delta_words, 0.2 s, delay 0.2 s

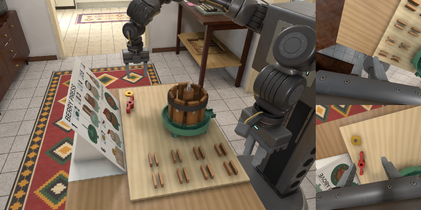R -91 522 931, 1 100 0, 98 -1 19, 66. L 244 455 396, 0 100 0, -36 0 93, 24. Base. Camera 672, 1 60 80, 100 -1 0

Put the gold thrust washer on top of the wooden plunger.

R left 47 down 82 away 39 tipaway 0 L right 0 tipaway 0 B500500500
